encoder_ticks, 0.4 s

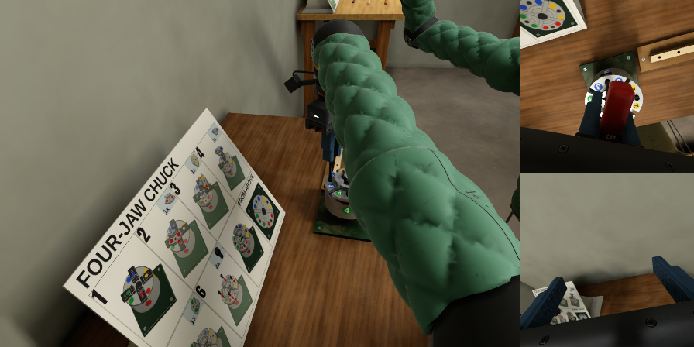R joints 55 76 3 131 -102 82 58, 552 -456 1308, 94 16 -29, 4 -93 -37, 110. L joints 106 25 -88 113 107 -93 -135, 610 -58 993, 0 1 -100, -69 -73 -1, 15. Torso joints 481. Camera 712 542 1416, 6 -79 -61, -100 -2 -8
2679,2916,2087,3535,886,2981,2702,110,3256,2338,1051,3339,3262,991,514,15,481

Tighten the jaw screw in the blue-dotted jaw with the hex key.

2680,2917,2086,3535,886,2982,2703,110,3271,2339,1049,3336,3275,993,588,0,481
